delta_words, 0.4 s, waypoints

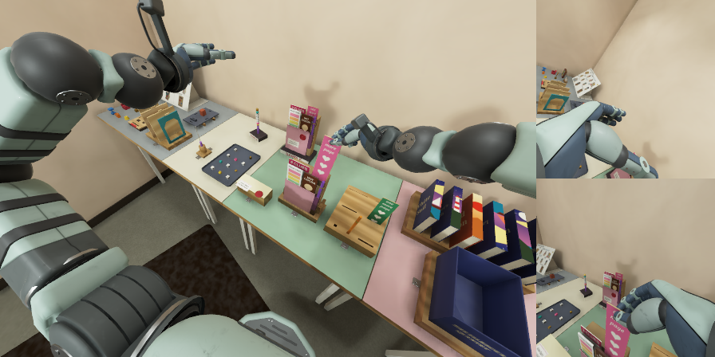R 166 291 380, -58 71 40, 47 -11 88, 0, tips 14 36 103, 18 47 103, 4 46 100, -9 34 55. L -102 120 459, 81 7 58, 58 -11 -81, 81, tips 13 10 103, 18 -89 104, 3 -89 105, -11 -90 102. Base. Camera 673, 0 75 66, 100 0 0

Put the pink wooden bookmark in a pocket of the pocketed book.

R right 11 down 35 tipaway 2 tipleft 2t500511495i500495498m499496499r500500500 L right 1 tipaway 0 B500500500
